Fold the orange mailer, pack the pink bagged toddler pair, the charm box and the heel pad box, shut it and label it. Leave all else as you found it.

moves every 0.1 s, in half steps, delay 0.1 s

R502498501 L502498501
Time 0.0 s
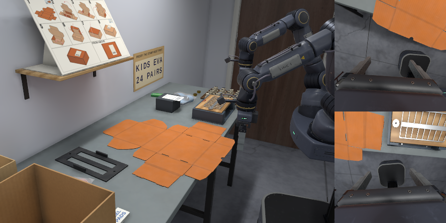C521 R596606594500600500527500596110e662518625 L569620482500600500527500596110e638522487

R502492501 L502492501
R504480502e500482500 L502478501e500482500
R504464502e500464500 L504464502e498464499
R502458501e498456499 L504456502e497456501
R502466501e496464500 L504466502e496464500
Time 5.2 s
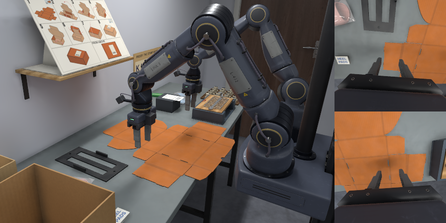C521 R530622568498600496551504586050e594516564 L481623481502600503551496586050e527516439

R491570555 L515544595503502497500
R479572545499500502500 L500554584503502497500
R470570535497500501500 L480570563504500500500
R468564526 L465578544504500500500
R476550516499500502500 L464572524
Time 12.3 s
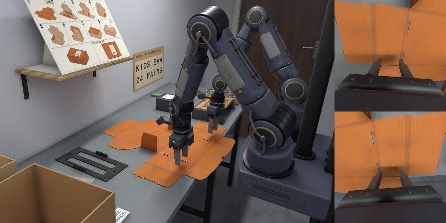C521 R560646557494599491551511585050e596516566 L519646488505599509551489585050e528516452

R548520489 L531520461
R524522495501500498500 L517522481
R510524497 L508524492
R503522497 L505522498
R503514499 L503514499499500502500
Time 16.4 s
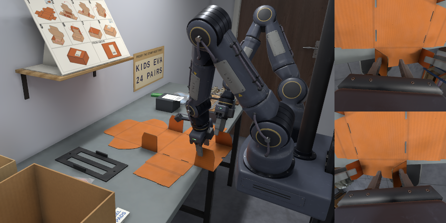C521 R558639533480592466548539579050e604517574 L540639501520592534547461579050e525518442

R489530478488500508500 L514530519511500494500
R495528487491500505500 L508528512509500495500
R499524493494500504500 L506524507508500497500
R500520494 L503520503
R502510496 L502512501
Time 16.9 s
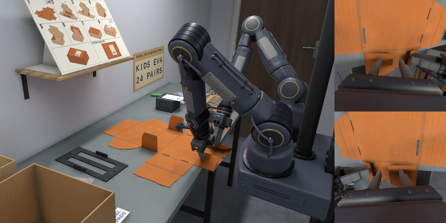C521 R555647527474587457545550574050e596530584 L543647507526587543545450574049e513530444

R501506498
hold
hold
R505490504506500496500 L497490492495500502500
R511476515512500492500 L492476482486500507500
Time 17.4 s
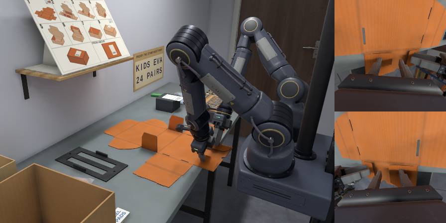C521 R555647528475588459545548575050e596527581 L543647506525588541545452575050e514528445

R521466528521500487500 L485464468478500512500
R524464540528500484500 L477462460472500516500e580430520
R515472554531500482500 L460474462471500518500
R500488567528500484500 L440490467473500519500
R492500588522500488500 L419500465477500514500
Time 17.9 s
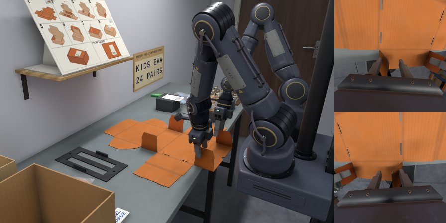C521 R559640538487597479550525583050e599514565 L535640498513597522550475583050e530515449

R495508602515500491500 L410508456485500509500
R516514604509500495500 L418516436491500505500
R540518598505500498500e528514548 L434518419494500504500
R551518597505500498500e534516549 L438518410497500503500
R552518595505500498500 L440518408497500503500
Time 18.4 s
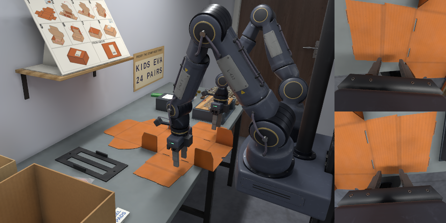C521 R565644568494599489551513585050e604516572 L512644479506599511551488585050e526516441

R543518585505500498500 L448518420495500502500
R538520572505500498500 L458518433495500502500
R525522545 L471522456497500503500
R512522522503500499500 L485524479
R505524509 L495524491
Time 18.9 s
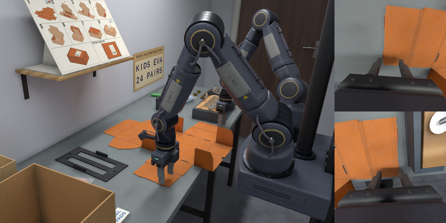C521 R573649584495600492551509585050e608519578 L502649464505600508551491585050e523520435

R502522501 L501522498
R503514499 L502512501
R501504498
L502502501
hold
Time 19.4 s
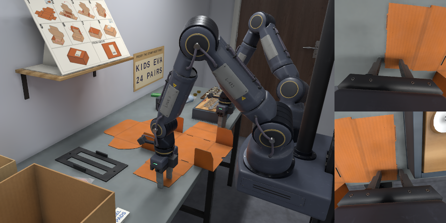C521 R573653584496600493551508585050e605522580 L501653464504600507551491585050e520523436

hold
L504502502
R500502496 L505502504
R499502493 L507502509
R497502490 L510502513
R497500490 L511500511
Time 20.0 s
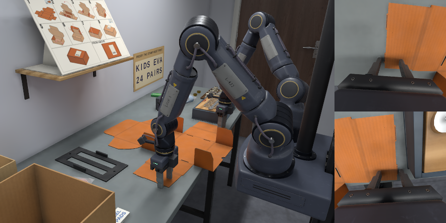C521 R573653584496600493552508585051e604522580 L502653465504600507551492586050e520522438

R497500490 L510500508
R499492493 L506494507
R499484493 L505484504
R499476491 L506474507
R497470490 L508470508
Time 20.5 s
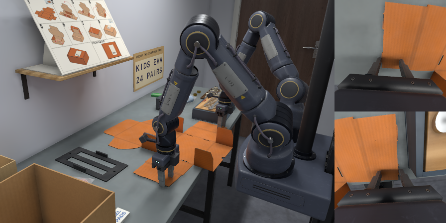C521 R573652583496600493552508585051e605521579 L503652466504600507551492586051e521521438

R493462486 L508462512
R491458481 L510458517
R487456473 L514456523
R486458471 L518458525
R483462467 L520462530
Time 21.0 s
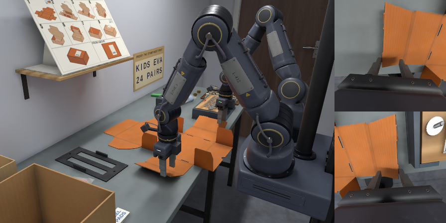C521 R572642581496600494552507585051e610515573 L504642468504600507551492586051e528515436

R480466464 L523466533
R479472461 L525472539
R476476458 L527476539
R475482455 L528482542
R479488461 L522488535
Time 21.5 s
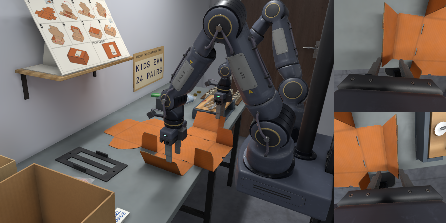C521 R567633573496600494552507585050e613510567 L509633476504600507551493586050e535511436

R500496496 L504496502
R521506533 L482506465
R531522550 L472522447
R533536550 L471538449
R529552544 L473554454
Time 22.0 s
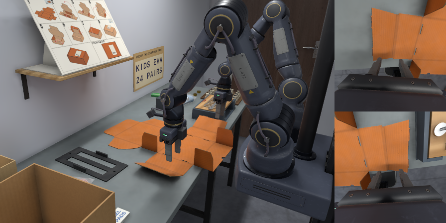C521 R568633575496600493551509585050e614511568 L508633474504600507551491585050e535511435

R522560535 L478560463
R516564524 L487562473
R510558513 L495558485
R500524496499500502500 L503524503502500501500
R492490482497500503500 L511490515503500499500
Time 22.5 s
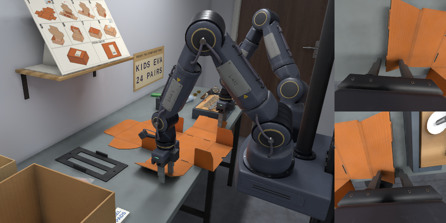C521 R573649584496600492551509585050e607519578 L502649465505600508551491585050e523520436

R490464477497500503500 L515464521503500497500
R488454476497500503500 L517454522505500498500
R485448472 L517448527
R482444469497500501500 L518444529503500497500
R481442466495500502500 L520442534
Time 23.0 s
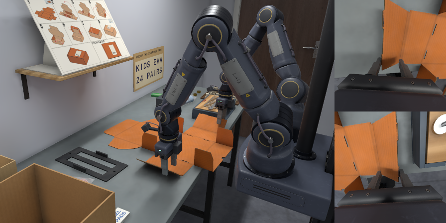C521 R570641578494599490551512585050e612515574 L506641470506599511551488585050e528515434

R480444464 L524444536503500499500
R476446458497500503500 L528446542503500497500
R472448452497500503500 L529448544503500497500
R470454447 L531454552504500500500
R467460443497500501500 L535458558505500498500
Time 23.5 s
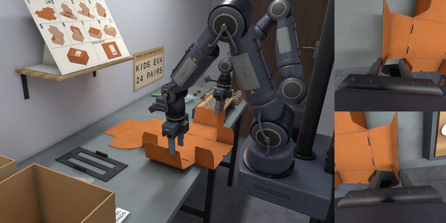C521 R564626568492599487551516585050e619509566 L512626481508599513551485585050e538509432

R465468438494500504500 L538468559506500496500
R463476437491500505500 L538478561506500496500
R465488438491500505500 L538488561509500495500
R468496441491500505500 L535496558509500495500
R473500450492500503500 L529500546508500497500
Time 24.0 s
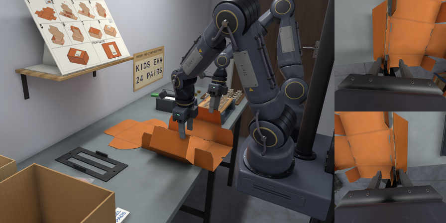C521 R554619552489598482551521584050e617507562 L522619497511598518550479584050e541508436

R480502464494500504500 L522500535505502498500
R491500481 L514500519503500497500
R499500493 L506500507503500499500
hold
hold
